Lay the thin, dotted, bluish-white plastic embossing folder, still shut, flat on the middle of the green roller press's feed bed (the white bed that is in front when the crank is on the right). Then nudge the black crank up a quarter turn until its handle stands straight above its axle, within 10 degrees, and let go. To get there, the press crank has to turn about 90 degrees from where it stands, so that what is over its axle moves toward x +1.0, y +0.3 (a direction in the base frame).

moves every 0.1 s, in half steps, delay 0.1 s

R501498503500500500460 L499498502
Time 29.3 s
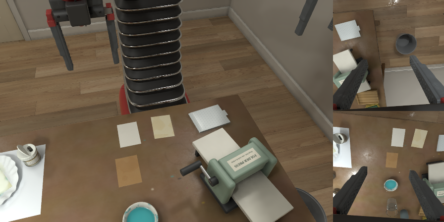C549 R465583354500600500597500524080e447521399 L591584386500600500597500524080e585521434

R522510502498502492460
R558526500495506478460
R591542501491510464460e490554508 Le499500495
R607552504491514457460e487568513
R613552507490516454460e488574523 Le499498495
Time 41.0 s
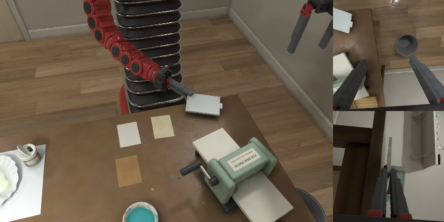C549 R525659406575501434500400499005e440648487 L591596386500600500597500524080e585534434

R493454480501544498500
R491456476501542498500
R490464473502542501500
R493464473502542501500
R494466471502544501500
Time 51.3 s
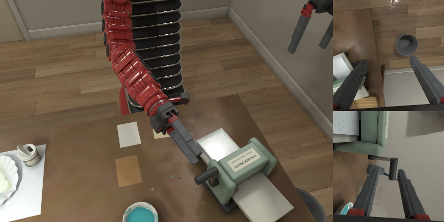C549 R520629325554514417507401488035e462627430 L591596386500600500597500524080e585534434

hold
hold
R499492509
hold
hold
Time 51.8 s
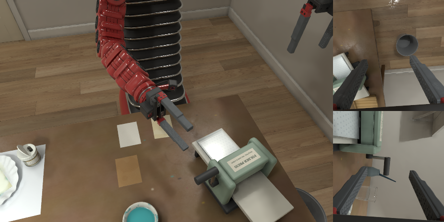C549 R515624336560509420504400492080e455630435 L591596386500600500597500524080e585534434

hold
hold
hold
hold
hold
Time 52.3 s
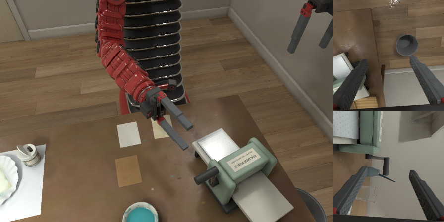C549 R515624336560508421504400492080e455630435 L591596386500600500597500524080e585534434

hold
hold
hold
hold
hold
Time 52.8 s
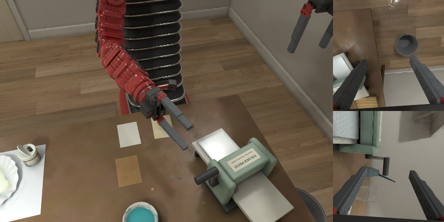C549 R515624336560508421504400492080e455630435 L591596386500600500597500524080e585534434

done
